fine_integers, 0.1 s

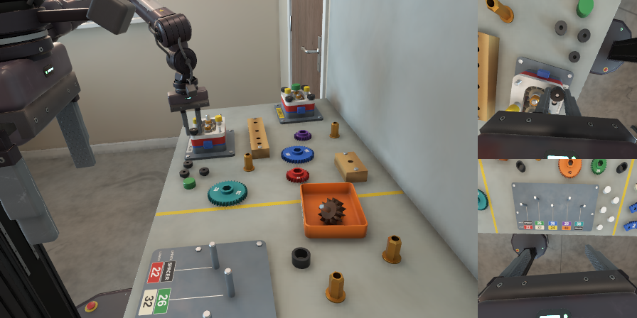R 340 -437 313, 0 0 -100, 0 -100 0, 110. L 435 189 85, 0 0 -100, -100 -10 0, 25. Base. Camera 483 -712 470, 8 87 -49, 99 -14 -9
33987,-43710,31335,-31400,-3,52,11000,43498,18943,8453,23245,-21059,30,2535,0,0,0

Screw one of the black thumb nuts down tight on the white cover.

33967,-43696,31344,-31411,0,30,11000,43455,18985,8430,17229,-26307,-18,1028,-6,-7,-2
